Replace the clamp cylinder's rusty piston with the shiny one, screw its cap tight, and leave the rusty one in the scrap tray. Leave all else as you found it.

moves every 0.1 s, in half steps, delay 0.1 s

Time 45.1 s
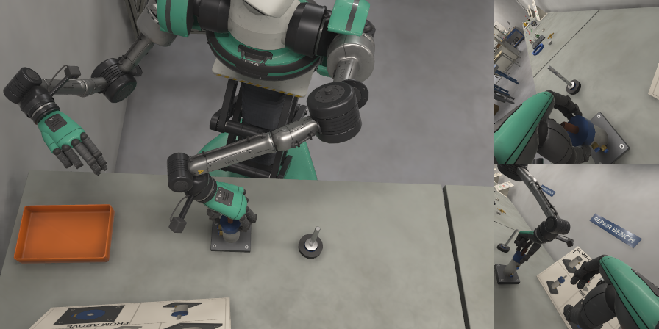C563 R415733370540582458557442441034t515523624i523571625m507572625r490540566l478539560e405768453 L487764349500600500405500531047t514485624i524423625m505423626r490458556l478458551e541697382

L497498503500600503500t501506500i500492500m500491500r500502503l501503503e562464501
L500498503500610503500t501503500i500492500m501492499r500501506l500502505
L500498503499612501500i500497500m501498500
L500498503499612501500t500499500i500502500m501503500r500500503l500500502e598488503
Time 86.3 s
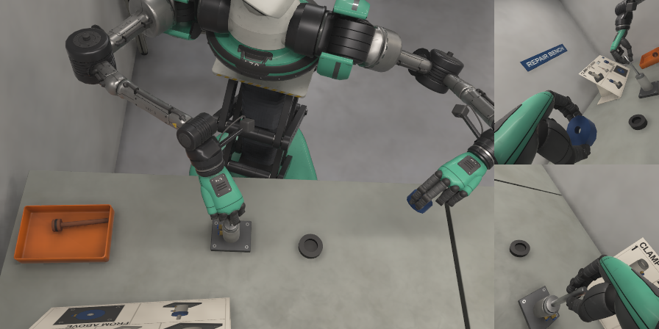C563 R488751349500600500549500413003t516536624i524553626m507553625r490543556l478542551e411709424 L591738353454582465565557550040t514482624i523426625m506427625r490457556l478458551e624754452

R500542503
R500546503
R499542501
R499534501
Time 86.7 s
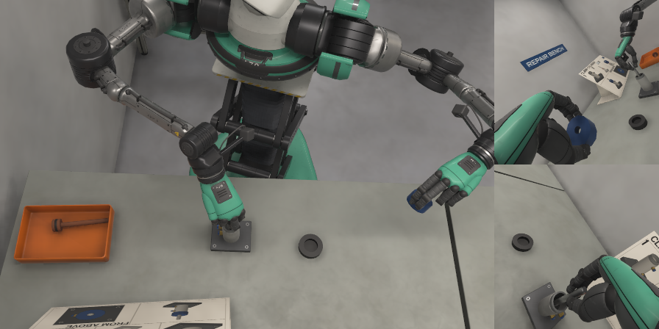C563 R489760350500600500549500413003t516536624i524553626m507553625r490543556l478542551e410713424 L591738353454582465565557550040t514482624i523426625m506427625r490457556l478458551e624754452

R499526501
R501520501
Rt500511496m499495497
R501502501
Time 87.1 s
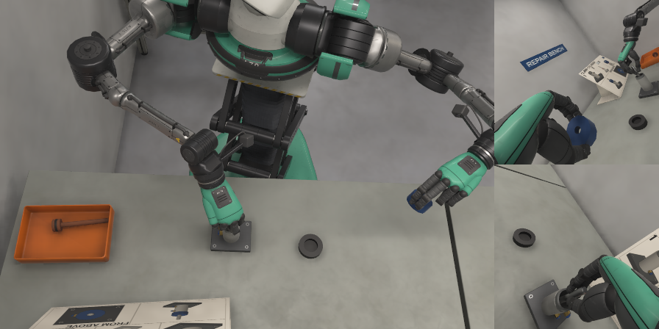C563 R489764350500600500549500413003t516536624i524553626m506553625r490543556l478542551e410715424 L591738353454582465565557550040t514482624i523426625m506427625r490457556l478458551e624754452

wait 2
Rt501508497i499495498m500497498
Rt500503499i500498499m500499499
Rt500499500i500501500m500501500
Rt500499500i500502500m500501500
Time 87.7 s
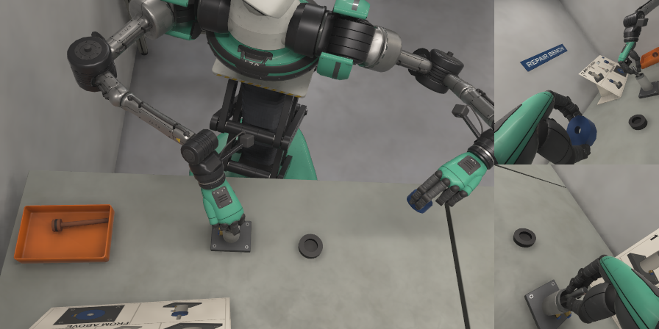C563 R489764350500600500549500413005t515534624i525554626m506554625r490543556l478542551e410715424 L591738353454582465565557549040t514482624i523426625m506427625r490457556l478458551e624754452

Rt500498500i500502500m500502500
Rt500498500i500503500m500503500
Rt500495500i500507500m500508500r500499502l500499501
Rt500490500i499513500m500513500r500497503
Rt500489500i499514500m500514501r500498506l501498505
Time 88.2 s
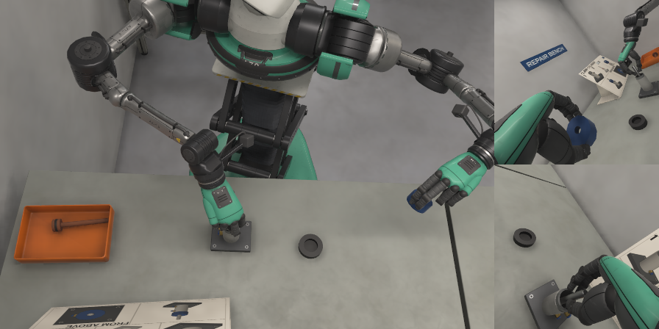C563 R489764350500600500549500413018t515528624i524561625m506562625r490541557l478541551e410715424 L591738353454582465565557549040t514482624i523426625m506427625r490457556l478458551e624754452

Rt500493500r500499504l501499503
Rt500498500r500500503l501499506
Rr500500502
Rr500500502l500499504
